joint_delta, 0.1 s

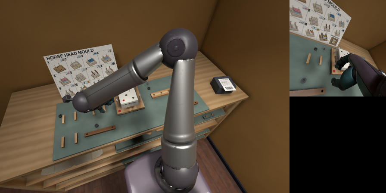R joints 13 39 69 114 -82 73 120, 452 202 166, 0 -1 -100, 89 -45 1, 33, tips 15 22 124, 23 70 125, 6 71 125, -10 40 66, -21 39 60. Torso joints 711. Base. Camera 13 130 751, 59 -20 -78, -32 -95 0

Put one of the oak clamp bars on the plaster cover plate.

R480513529562426425443499t500501500i500501500m500500500r500501500l500500499 B500500500
